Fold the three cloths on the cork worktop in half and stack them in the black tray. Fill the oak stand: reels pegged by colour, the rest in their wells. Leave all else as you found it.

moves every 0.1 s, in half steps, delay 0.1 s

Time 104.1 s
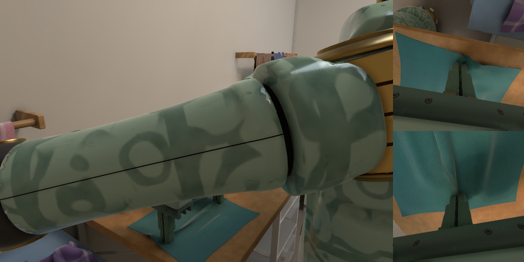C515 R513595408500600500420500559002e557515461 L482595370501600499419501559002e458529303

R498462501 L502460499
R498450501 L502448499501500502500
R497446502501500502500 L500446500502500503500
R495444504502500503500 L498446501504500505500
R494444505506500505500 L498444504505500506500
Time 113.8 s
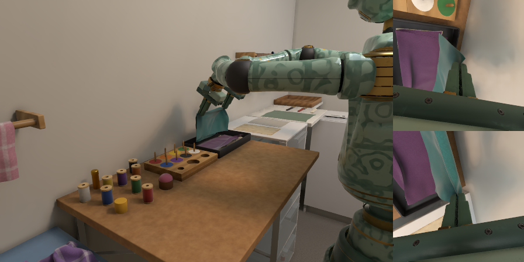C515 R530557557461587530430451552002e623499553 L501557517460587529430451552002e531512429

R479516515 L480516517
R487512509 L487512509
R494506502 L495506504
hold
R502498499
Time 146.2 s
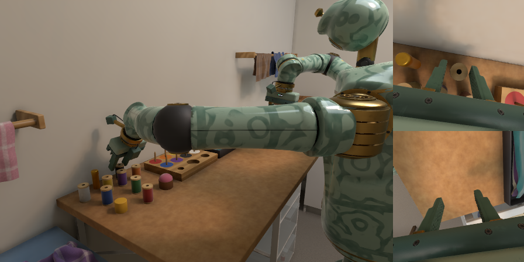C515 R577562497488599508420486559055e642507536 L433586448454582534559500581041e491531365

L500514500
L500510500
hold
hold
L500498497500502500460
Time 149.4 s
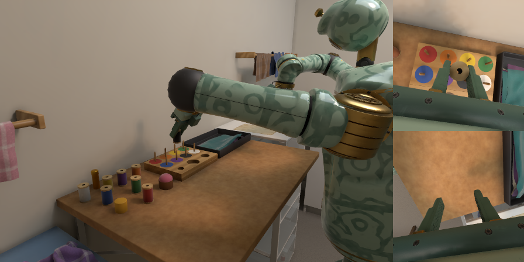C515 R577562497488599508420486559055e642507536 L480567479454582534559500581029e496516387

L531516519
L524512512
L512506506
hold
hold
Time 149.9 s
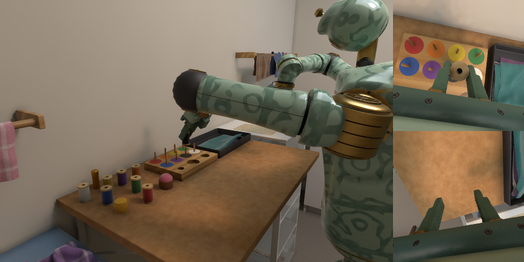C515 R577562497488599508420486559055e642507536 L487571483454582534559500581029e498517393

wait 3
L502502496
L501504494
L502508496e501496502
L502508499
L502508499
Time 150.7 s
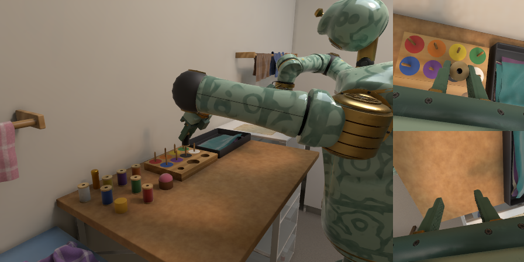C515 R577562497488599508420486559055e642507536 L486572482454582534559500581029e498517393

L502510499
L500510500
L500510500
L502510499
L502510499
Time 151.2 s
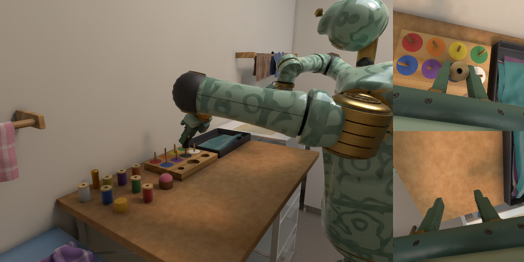C515 R577562497488599508420486559055e642507536 L486575482454582534559500581029e498518393

L502510499
L502510499
L502508499
L502508499
L502510499
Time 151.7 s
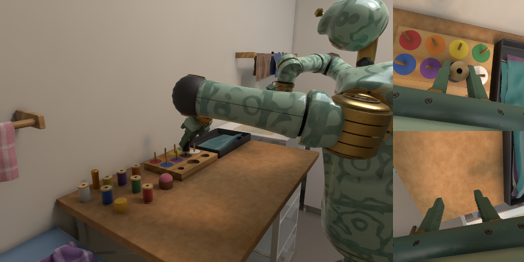C515 R577562497488599508420486559055e642507536 L487578482454582534559500581029e498520394

L500510500
L500510500
L502510499
L502510499
L502508499
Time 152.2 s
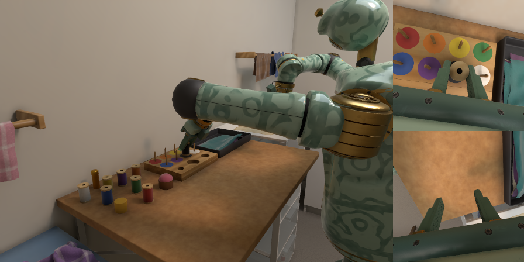C515 R577562497488599508420486559055e642507536 L487581482454582534559500581029e498522394

L502508499
L502508499
L500500500500500500500
L500500500499500498500
hold
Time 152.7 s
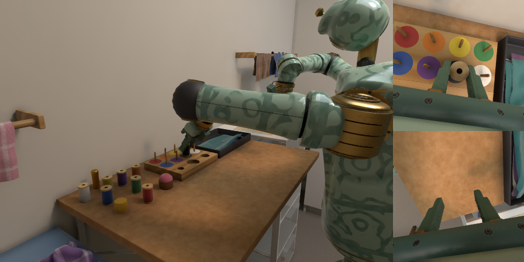C515 R577562497488599508420486559055e642507536 L487582482453581534559500581029e497523394

hold
hold
hold
L500500497499502498510
L500496497499502498508
L500478500500500500500
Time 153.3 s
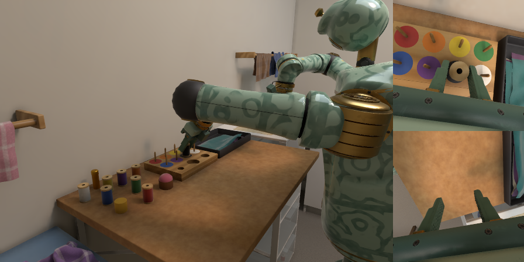C515 R577562497488599508420486559055e642507536 L487582482454582534560500580039e497523394

L499460498
L488454487
L470458472
L456474460
L449490450
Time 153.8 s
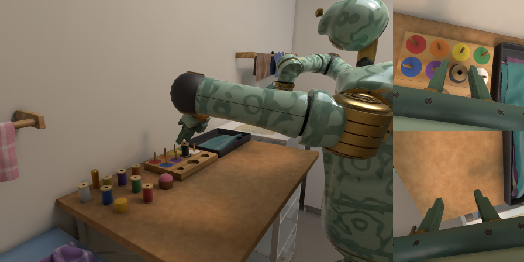C515 R577562497488599508420486559055e642507536 L483573479454582534560500580037e497518390

L445498448
L442500448500500500503
L441502446
L443502445
L444504447
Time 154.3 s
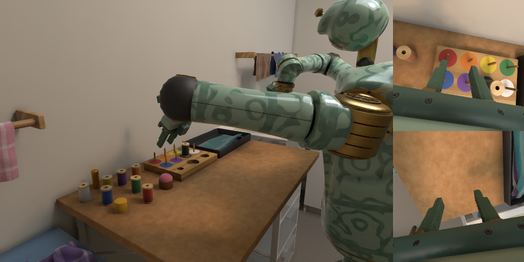C515 R577562497488599508420486559055e642507536 L468572465455582534560500580040e493519375

L446504450
L448506452
L451510454
L460520462
L469530471
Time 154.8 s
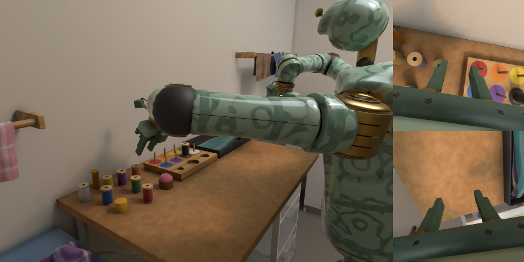C515 R577562497488599508420486559055e642507536 L453574452455582534560500580040e492522362

L478532479
L485522486
L494512492
hold
hold
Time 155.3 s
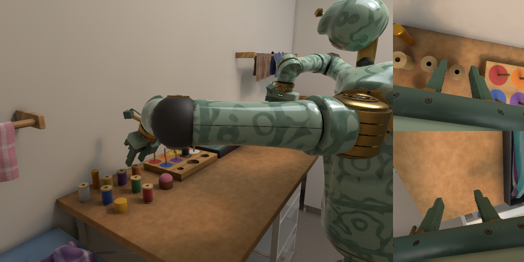C515 R577562497488599508420486559055e642507536 L447581447455582534560500580040e492526359

hold
L500504500
L500512500e500500500
L502520499e500504500
L502522499501500502500e500510500
L502522499e500510500
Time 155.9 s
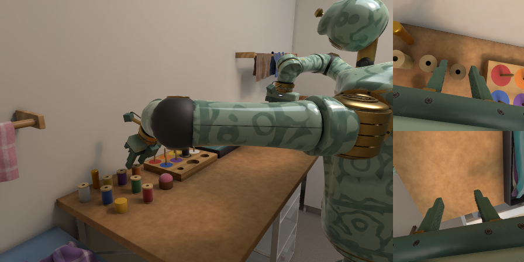C515 R577562497488599508420486559055e642507536 L447584447454582534560500580040e492527359

L502520499
L500514500
L500510500
hold
hold
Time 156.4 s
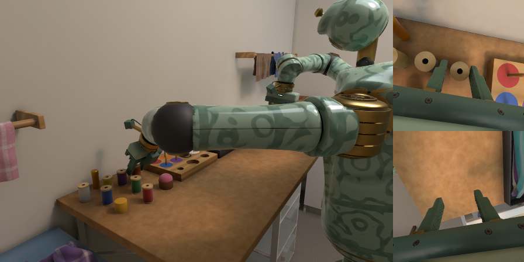C515 R577562497488599508420486559055e642507536 L447589446454582534560500580040e491529359

L500498500500500500460
hold
hold
hold
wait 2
L502482499
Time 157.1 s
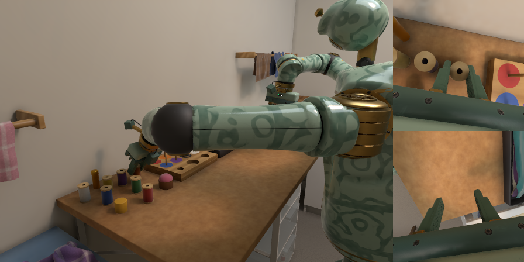C515 R577562497488599508420486559055e642507536 L447589447454582534560500580028e491529359

L502464499
L502448499
L502436499501498502500
L506432505
L512434516
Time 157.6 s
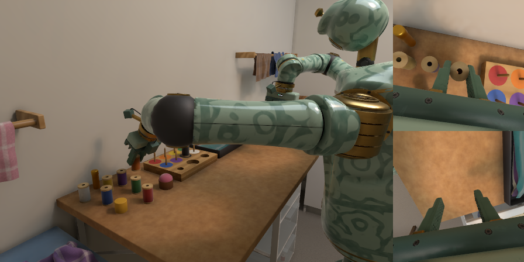C515 R577562497488599508420486559055e642507536 L447578447453582534559500581028e492525358

L518450529
L525468541
L530484548
L533494552
L537498557
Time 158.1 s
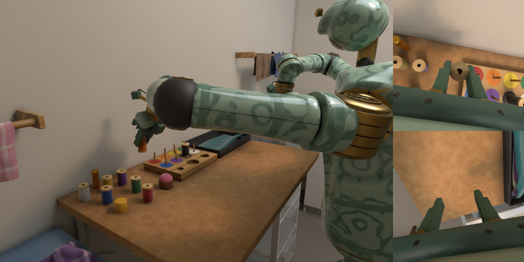C515 R577562497488599508420486559055e642507536 L453567455453582534559500581028e492519365

L539498561
L539498561e510488557
L540500558
L532506548
L527514540
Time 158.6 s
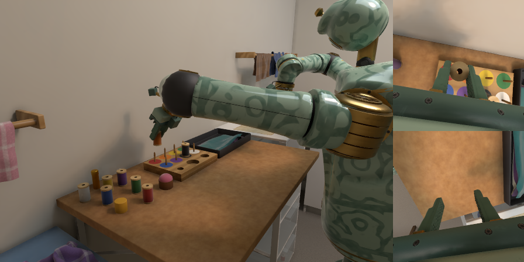C515 R577562497488599508420486559055e642507536 L463567472453582534559500581028e494517381

L520516530
L514512519
L509506509
hold
hold
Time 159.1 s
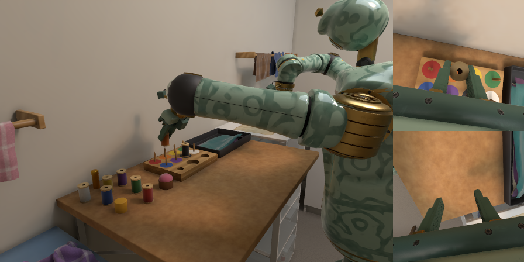C515 R577562497488599508420486559055e642507536 L468570479453582534559500581028e496519388

hold
L499500498
L496502495
L496506495
L500508497
L502510499
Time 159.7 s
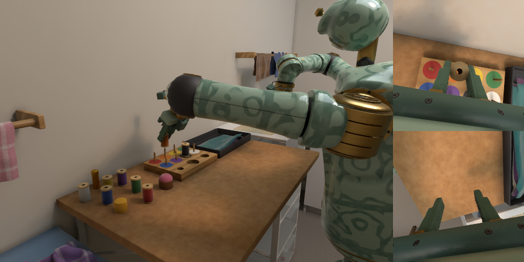C515 R577562497488599508420486559055e642507536 L467571479453582534559500581028e496519388

L500510500
L500508500
L502508499
L502510499
L502510499
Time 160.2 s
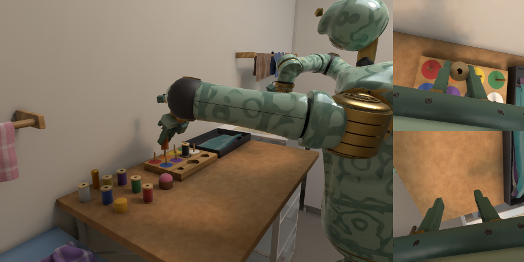C515 R577562497488599508420486559055e642507536 L467574479453582534559500581028e496521388

L500510500
L500510500
L502508499
L502508499
L502510499
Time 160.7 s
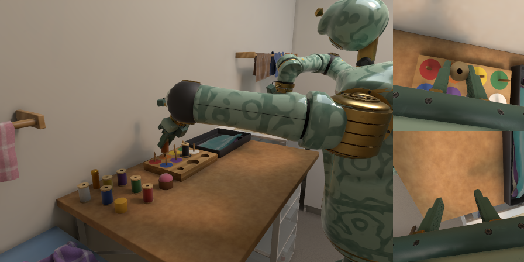C515 R577562497488599508420486559055e642507536 L467577479453582534559500581028e495522388

L502510499
L502510499
L500510500
L500510500
L502508499
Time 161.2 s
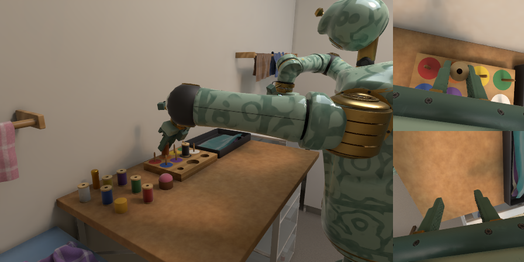C515 R577562497488599508420486559055e642507536 L467580479453582534559500581028e495524388

L502506499
L502504499
hold
hold
L502502499499502498510
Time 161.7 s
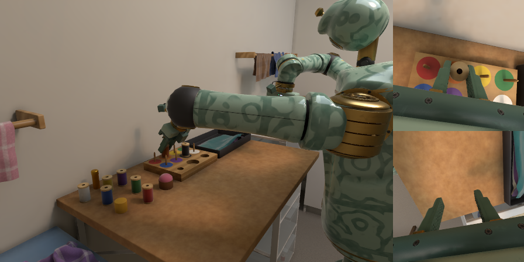C515 R577562497488599508420486559055e642507536 L467582478453581534559500581028e495525388

L502500499498502497500
L499480498
L500456500
L500446497
L497450492
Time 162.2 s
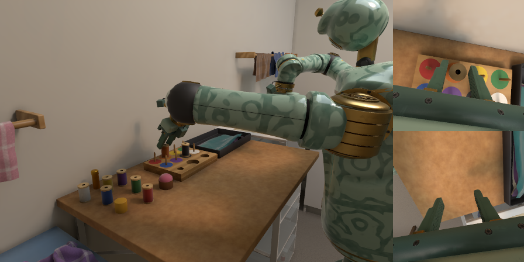C515 R577562497488599508420486559055e642507536 L467576478455582534560500580038e495523388

L481462474
L467478452
L459490441
L458498439
L458502439
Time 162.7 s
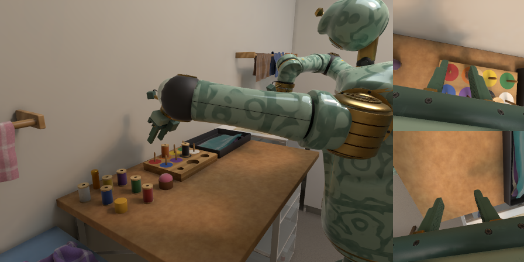C515 R577562497488599508420486559055e642507536 L460569468455582534560500580038e494519379

L458504439
L458504439
L459506441500500500503
L462506444
L463508445
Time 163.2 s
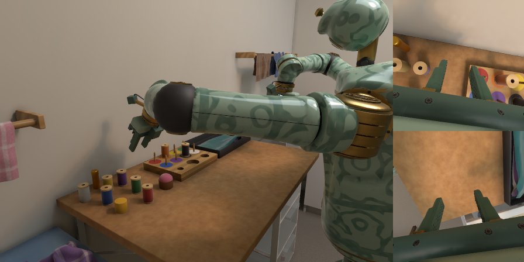C515 R577562497488599508420486559055e642507536 L448571452455582534560500580041e492521364

L466512450
L469518454e502506469
L475528462
L482536471
L488534479
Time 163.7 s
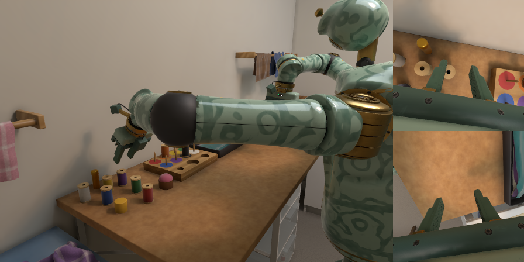C515 R577562497488599508420486559055e642507536 L440577439455582534560500580041e492524355

L492524486
L497512492
hold
hold
L502504499
L502512499
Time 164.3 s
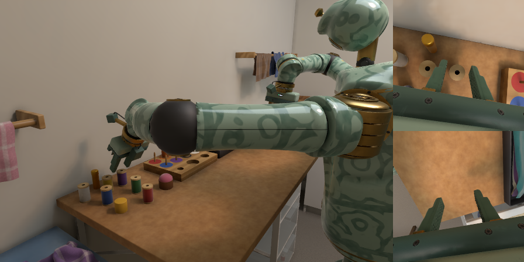C515 R577562497488599508420486559055e642507536 L438581437455582534560500580041e492527353

L502520499
L502522499
L502522499501500502500
L500518500
L500514500
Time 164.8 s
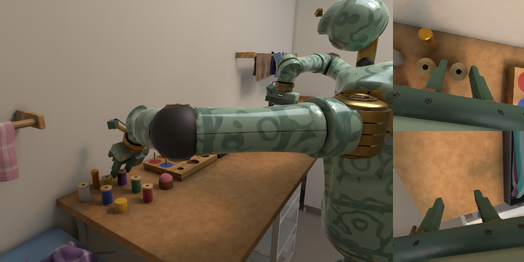C515 R577562497488599508420486559055e642507536 L438587437454582534560500580041e492529353

L502508499
L502504499
hold
hold
L503498500500500500460
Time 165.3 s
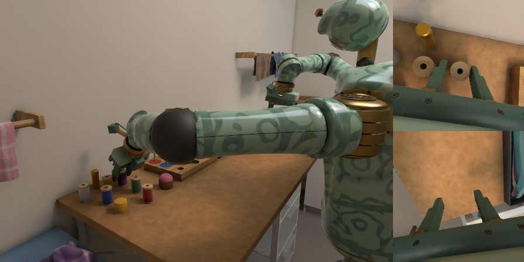C515 R577562497488599508420486559055e642507536 L438589437454582534560500580041e492531353

hold
hold
hold
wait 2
L499480498
L499460498
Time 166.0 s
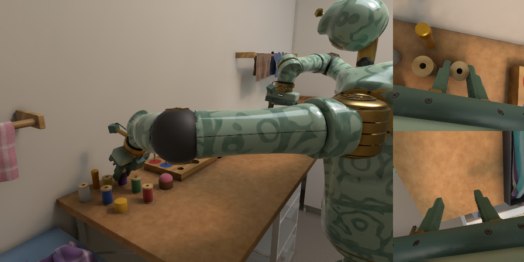C515 R577562497488599508420486559055e642507536 L438589437454582534560500580029e492530353

L502442499
L503432500
L511426509
L524430520
L536452529
